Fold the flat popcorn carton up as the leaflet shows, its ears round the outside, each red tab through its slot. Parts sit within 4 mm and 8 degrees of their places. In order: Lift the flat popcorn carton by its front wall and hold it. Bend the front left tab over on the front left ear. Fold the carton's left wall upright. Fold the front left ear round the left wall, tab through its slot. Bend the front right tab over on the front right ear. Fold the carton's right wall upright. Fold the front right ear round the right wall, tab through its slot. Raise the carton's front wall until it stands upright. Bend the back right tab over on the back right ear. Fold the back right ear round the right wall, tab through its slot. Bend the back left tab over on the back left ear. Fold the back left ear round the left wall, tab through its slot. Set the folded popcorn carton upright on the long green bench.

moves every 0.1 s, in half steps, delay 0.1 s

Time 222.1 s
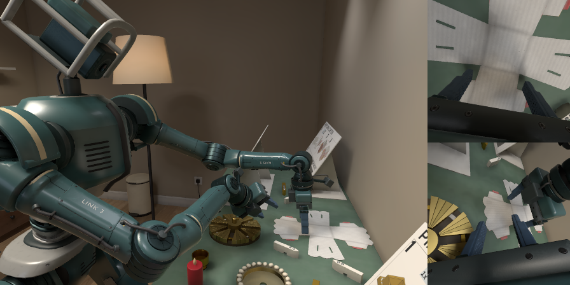C513 R545603454565556551572432484048e474573360 L576618459509600498478500402092e501567490

R518526508 L500522500500500498500
R510516506 L502516500
R504506502 L500510500
L500512500
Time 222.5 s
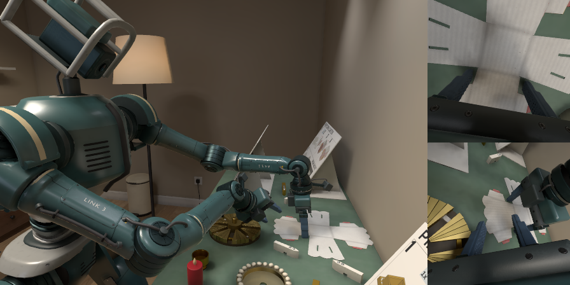C513 R548606455565556551571432484048e474573363 L576620459511599497478500402092e501568490

hold
hold
L502506500
L502502500500500500486
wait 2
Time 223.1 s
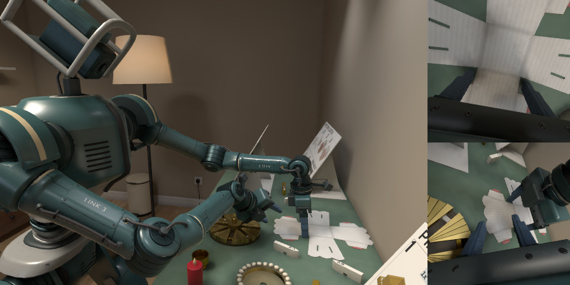C513 R548606455565556551572432484048e474573363 L576620459510599497478500402084e501568490

hold
L500500498502500502500
L500488500502500508500
L502472500504500516500
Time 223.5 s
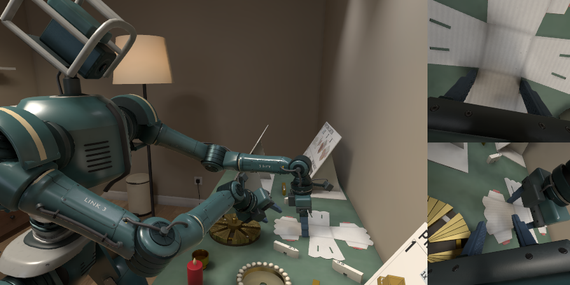C513 R548606455565556551572432484048e474573363 L576619459508600498478500402081e502567489

R504500502 L504460502506500520500
R510502504 L506460500506500520500
R524510507 L504474500504500514500
R538516513
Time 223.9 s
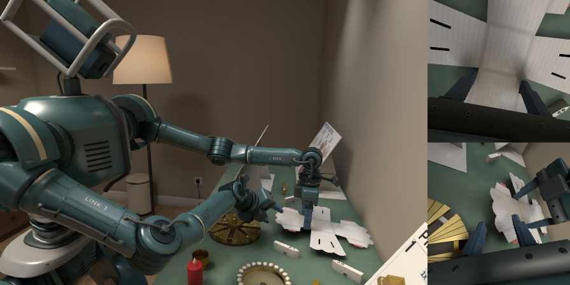C513 R551607456565556551572432484048e474572365 L577612459495600501478500402081e508557480

R546518517
R544514515
R530502507
R516490500 L500500500500500500515
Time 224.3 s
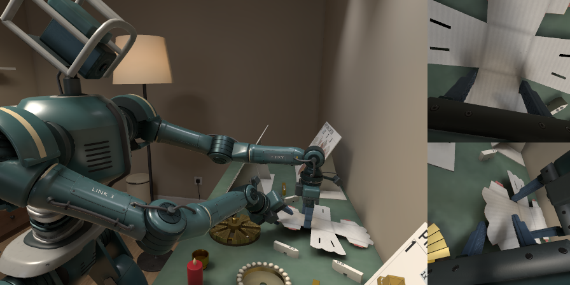C513 R559610459565556551572432484048e476568374 L577612459494600502478500403081e508557480

hold
hold
R500500500
R500498500500500498482 L500498500
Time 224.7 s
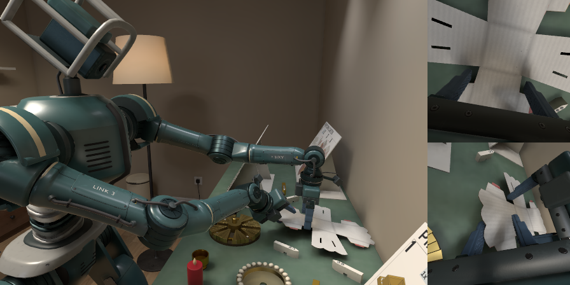C513 R560608459565556551571432484048e476567374 L577612459494600502478500403096e508557480

R502490500500500496500 L498486500
R504478500498500492470 L496466502
R508458498496500484500 L498436502498500496500
R512442498495500478500 L500412502498500492500
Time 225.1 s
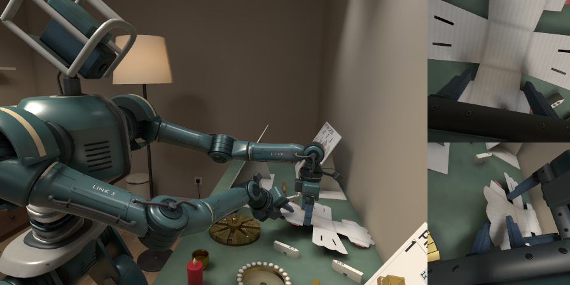C513 R561604459569553550567427485019e477567372 L576605459495600501478500403096e508556483

R518436496496500480500 L508396502496500486500
R520438496496500484500 L516392504496500480500
R516454496498500488500 L524394503493500476500e503476522
R510470498498500492500 L526404501493500474500
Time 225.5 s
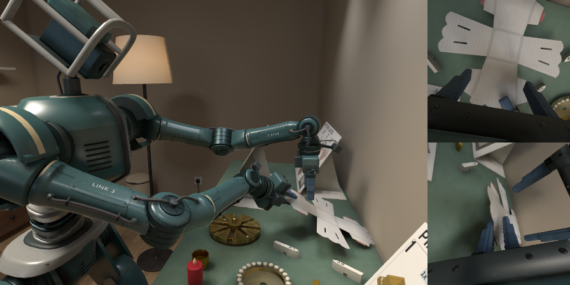C513 R564591458575545549557419487016e479564371 L579582460510600498478500403096e508551489

R506488498 L520428502496500480500
R502496500 L512452502498500486500
L506478500
hold
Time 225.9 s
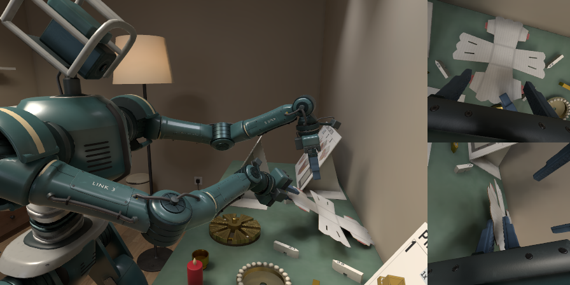C513 R565590458575544549556418488016e479563371 L582571460521598496478500403096e508548491

hold
hold
R500500500500500500495
hold
R500500500500500500497
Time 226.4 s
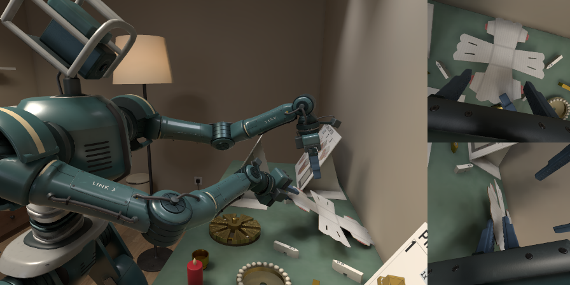C513 R565590458575544549556418487011e479563371 L582571460520598496478500403096e508548491

hold
R500500500500500500497
hold
L500498502500500500495
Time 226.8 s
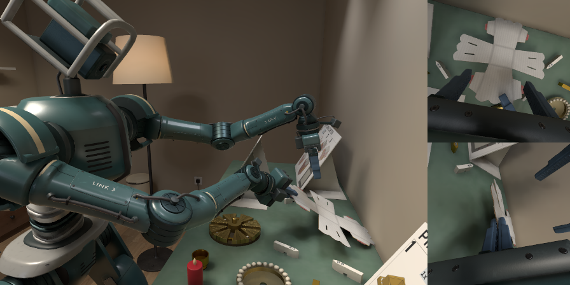C513 R565590458575544549556418487001e479563371 L582571460520598496478500403096e508548491

R494488494500500498500 L498488504498500498500
R486474486 L494474508498502494495
R473450477500500496500 L486452512498504490495e495486532
R463430467500500494500 L480432518498506488495e491478542
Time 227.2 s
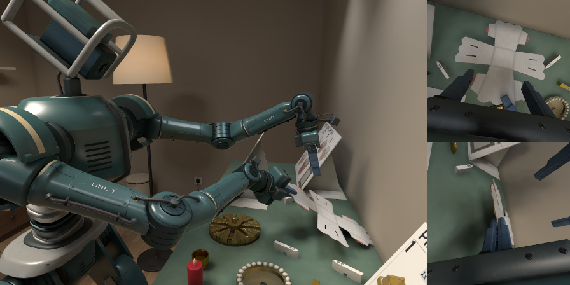C513 R563586456576544549555418488001e479563365 L581567461523597495477500403085e508547495

R457418461498500494500 L478420521496506486495e491468546
R455416459498500494500 L478418520496506486495e489462546
R455414461498500492500 L478416520496506486495e485456548
R455414459500500492500 L476416521496508486495e483454546
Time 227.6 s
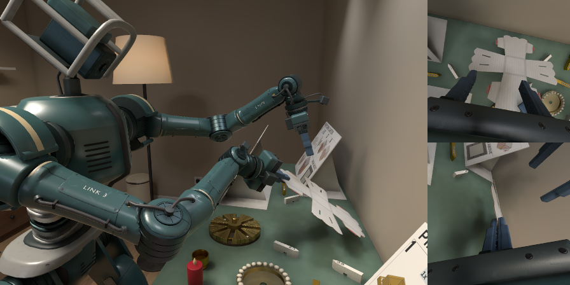C513 R555571449577541548552415488001e480560355 L577552465532594492473500404078e506541502

R453418451498500492500 L470420513496508484495e479460546
R453424443498500492500 L462424501496510480495
R454440429498500490500 L450444479493510476495
R456454419498500488500 L441462461491512474500
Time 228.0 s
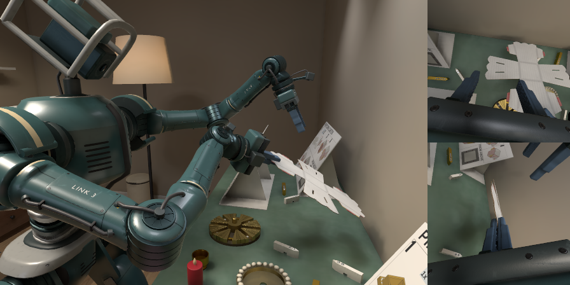C513 R544552436580536548546412490001e479555339 L569533467545588486466502406065e501533514

R458466411498500486500 L437478449491514474500
R458472407498500486500 L435484443493514474500
R458476405496500488500 L433486442493512472500
R458474407496500488500 L433486442491512472500
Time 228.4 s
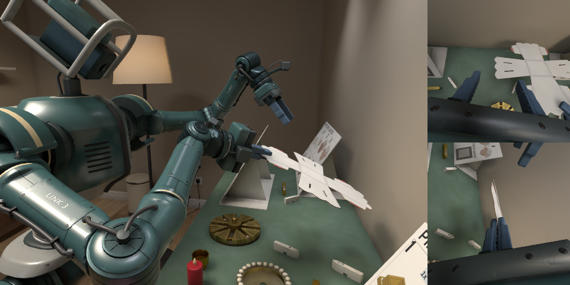C513 R535545417583529547537408491001e470554320 L556528456560576477459505409066e497537519

R458474407496500486500e432486412 L433486442491514474500
R460476407498500486500e422482412 L433484442493514474500
R460476405498500486500 L433484444493512474500
R458474407498500486500 L439486449493512476500
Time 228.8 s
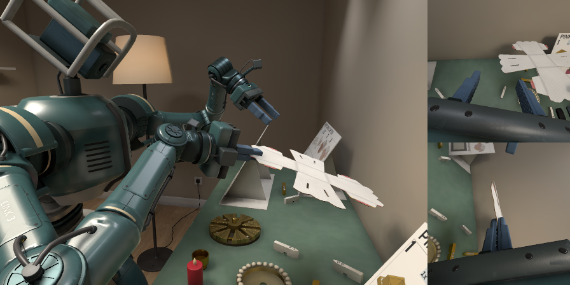C513 R526540397586522547528404493001e454551301 L541525444572561467452510413066e496539520

R460474411496500488500 L453488461494510482500
R462478419496500488500 L469492475496506488500
R473484439498500490500 L488498488
R483490460 L498500496
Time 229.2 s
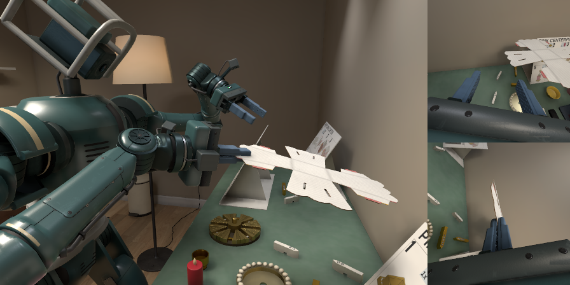C513 R517535379588515546519402496001e433546289 L533523437577551461449513415066e497539519

R494494482500500498500
hold
hold
hold
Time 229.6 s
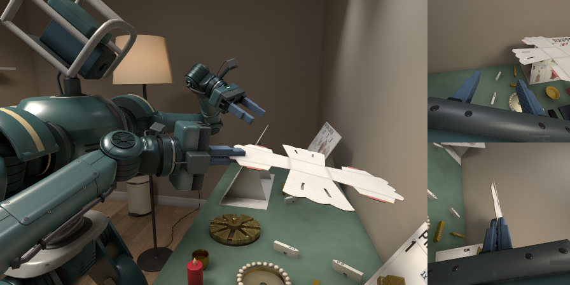C513 R516534375588513546517402496001e429545288 L533523436577551461449513415066e497539518

B497503500
B491507500
B485511500
R496498502 B479516500
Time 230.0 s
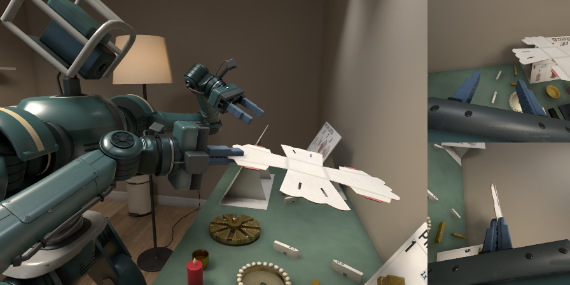C513 R513534378588513546517402496001e427545291 L530523440577551461449513415066e495539522

B474520500
B468524500
B464528499
B460531499
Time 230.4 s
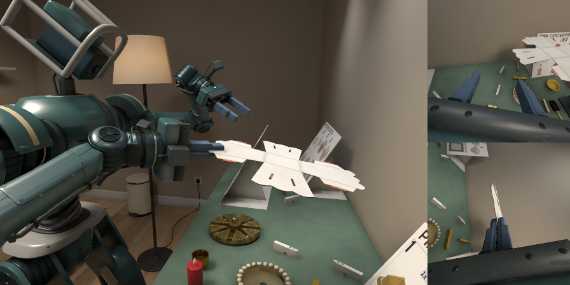C513 R504534389588513546517402496001e420545299 L522523450577551461449513415066e487539530

B457533500
B454535500
B452537500
B450538499
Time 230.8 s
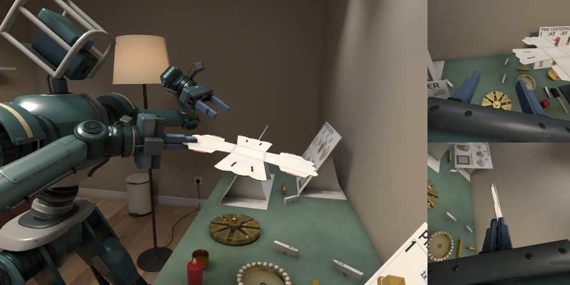C513 R487534410588513546517402496001e401545322 L504523471577551461448513415066e469539553

B450538499
B451538500
B452537500
B454536500
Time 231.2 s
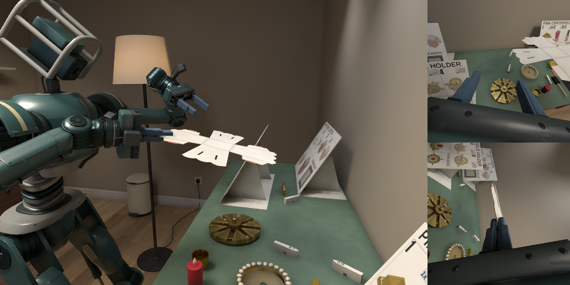C513 R470534431588513546517402496001e384545343 L487523492577551461448513415066e452539574

B456534499
B460531500
B464527500
B468524500
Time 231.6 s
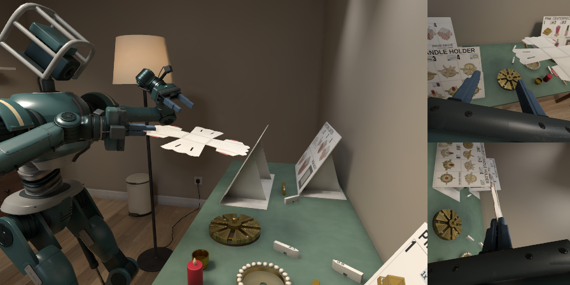C513 R456533448588513546517402496001e370545360 L473523509577551461448513415066e438539591

B473520499
B479516500
B485512500
B491508500
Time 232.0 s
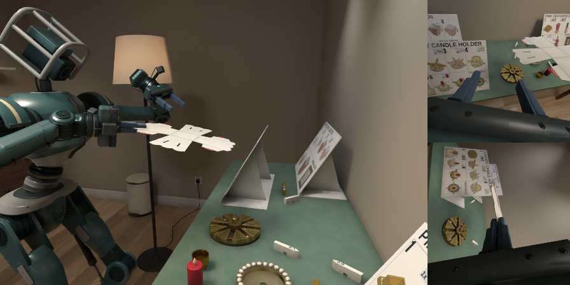C513 R448533457588513546517402496001e362545370 L466523518577551461448513415066e431539600

hold
hold
hold
hold
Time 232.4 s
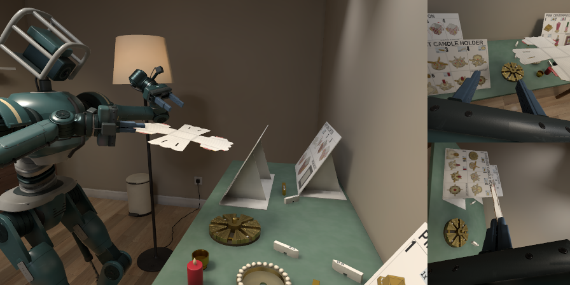C513 R448534458588513546517402496001e361545371 L465523519577551461448513415066e430539601

hold
hold
R500508500e500508500 L500508500e500508500
R500520500e500520500 L500520500e500520500
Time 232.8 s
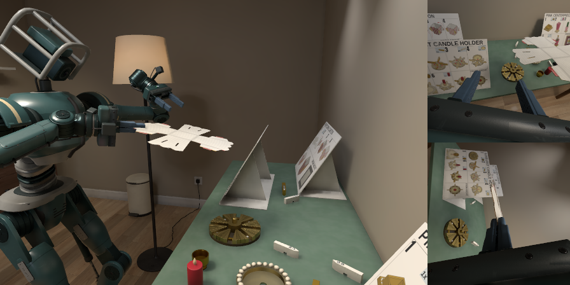C513 R448534458588513546517402496001e361545371 L465523519577551461448513415066e430539601

R500534500e500534500 L500532500e500532500
R500542500e500542500 L500542500e500542500
R500552500e498548500 L500552500e498550502
R500554500e498550500 L500556500e496550504
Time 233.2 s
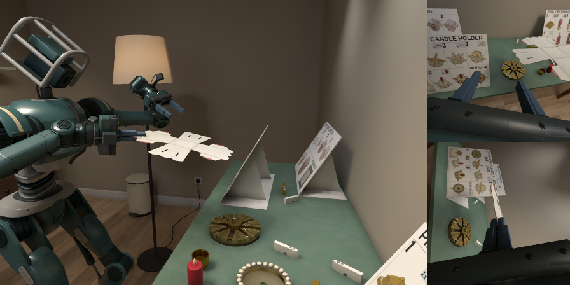C513 R448542458588513546517402496001e361551371 L465531519577551461448513415066e430546601

R500550500e498550500 L500552500e498548502
R500544500e500546500 L500546500e500546500
R500542500e500542500 L500542500e502544498
R500542500e500542500 L500540500e502542498
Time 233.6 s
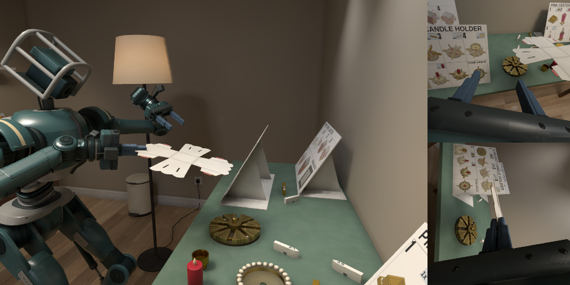C513 R448554458588513546517402496001e361564371 L465543519577551461448513415066e430559602

R500544500e500544500 L500542500e500542500
R500542500e500544500 L500542500e500542500
R500542500e500542500 L500542500e500542500
R500540500e500542500 L500542500e500542500
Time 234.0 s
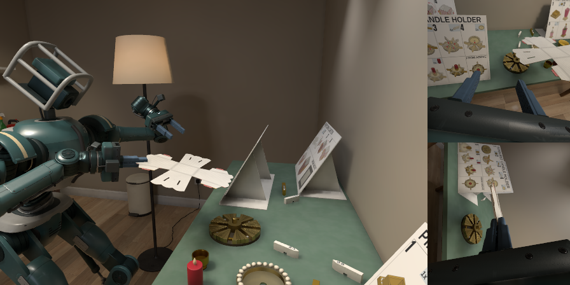C513 R448562458588513546517402496001e361571371 L465551519577551461448513415066e430565602

R500540500e500540500 L500542500e500540500
R500540500e502540500 L500540500e500540500
R500536500e502538500 L500534500e504538496
R500524500e504530500 L500524500e504530494
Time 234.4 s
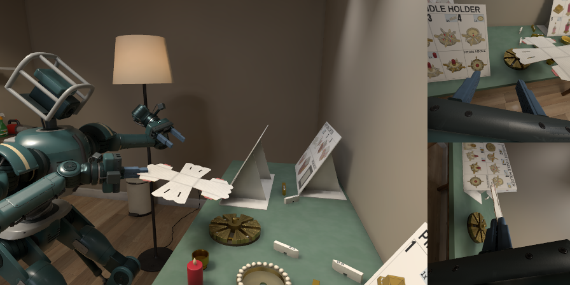C513 R448570458588513546517402496001e361580371 L465560519577551461448513415066e430574602

R500510500 L500510500
hold
hold
hold
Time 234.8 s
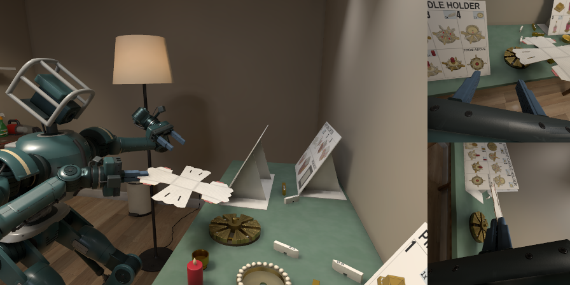C513 R448572458588513546517402496001e361584371 L465562519577551461448513415066e430578601

hold
R498512500500500496500
R498524500498500492500
R496534500498500490500
R496536504498500490500e484558508
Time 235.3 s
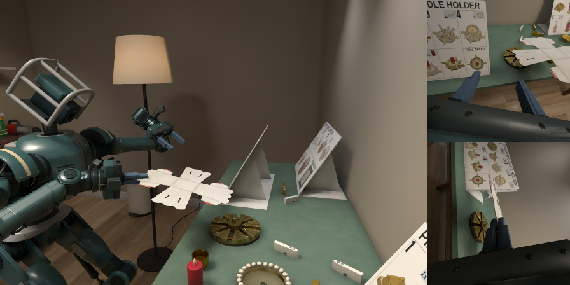C513 R448576458588510546513401497001e359588371 L465562519577551461448513415066e430578601

R494538506498500490500e483592524
R494538504496500488500e471618541
R494542500496500486500e456628557
R494550498496500486500e444626570
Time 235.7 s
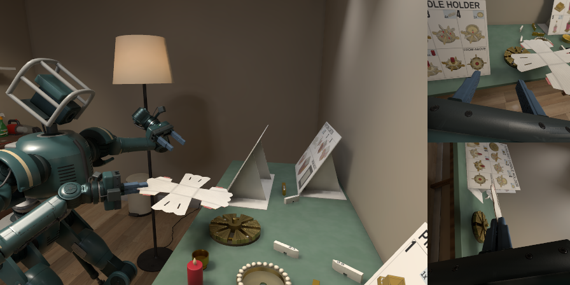C513 R446583459589504546505400499001e353610379 L465562519577551461448513415066e430578601

R494554500496502486500e438608574
R492562500496502482500e426590578
R488576502495502478500e414572576
R488584504493500476500e418552568
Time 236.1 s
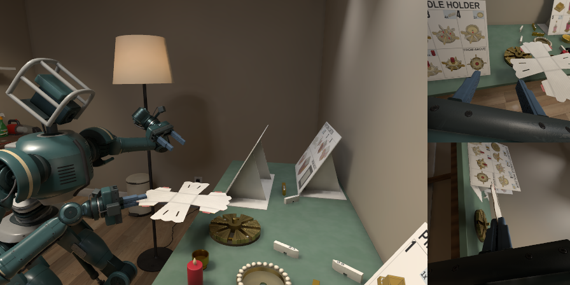C513 R445593458589496545494400501001e342626391 L465562519577551461448513415066e430578601

R486586506493500474500e431530552
R488584504493500474500
R488584504493500474500e472502511
R494582502495500478500e498496494
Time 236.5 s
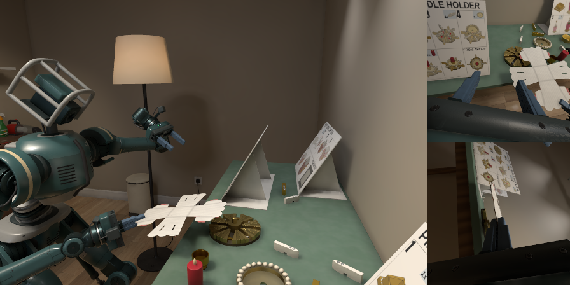C513 R442611459587481545476403506001e328634402 L465562519577551461448513415066e430578601

R504584498496500482500e522494483
R514572496498500494500e530494483
R518552496502500510500e524494487
R516524496505500524500e508494492 L498506496
